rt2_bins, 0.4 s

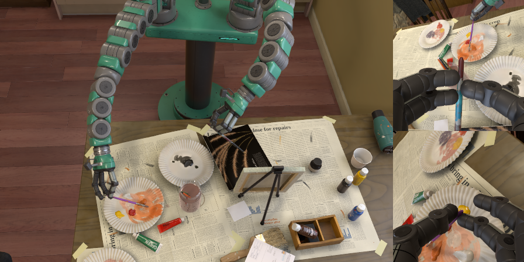R 1035 -284 83, 80 22 -56, -15 -83 -54, 7, tips 0 -9 146, 12 25 147, -12 6 145. L 862 76 301, 54 -62 -57, -84 -33 -43, 1, tips 0 11 130, 12 -7 130, -12 -7 130. Camera 1603 33 1365, -56 -1 -83, -7 100 3

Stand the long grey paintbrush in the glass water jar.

0 114 124 112 153 159 93 255 128 128 128 128 128 128 128 128 128 157 111 149 93 130 170 255 128 128 128 128 128 128 128 128 128
